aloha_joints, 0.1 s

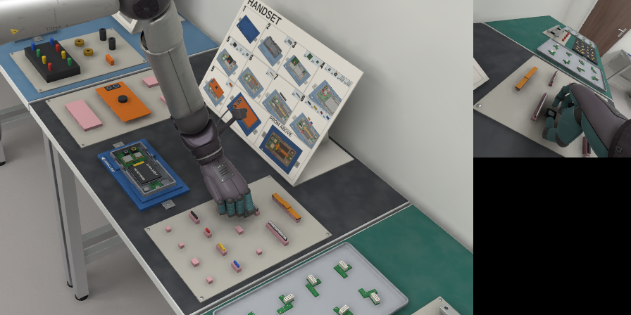R joints 22 81 15 82 78 -45 -15, 565 -201 9, 19 0 -98, 1 -100 0, 13, tips 17 27 106, 17 67 108, 6 43 74, -10 41 66, -21 39 60. Torso joints 864. Base. Camera -64 -952 979, 48 59 -64, 81 -58 7
[0.390, 1.415, 0.261, 1.424, 1.365, -0.788, -0.268, 0.14, 0.017, 0.027, 0.106, 0.017, 0.067, 0.108, 0.006, 0.043, 0.074, -0.010, 0.041, 0.066, -0.021, 0.039, 0.060, 0.864, 0.000, 0.000, 0.000]

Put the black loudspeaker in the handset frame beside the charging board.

[0.388, 1.421, 0.259, 1.420, 1.361, -0.787, -0.263, 0.13, 0.017, 0.027, 0.107, 0.017, 0.067, 0.108, 0.006, 0.044, 0.074, -0.010, 0.041, 0.066, -0.021, 0.039, 0.060, 0.864, 0.000, 0.000, 0.000]
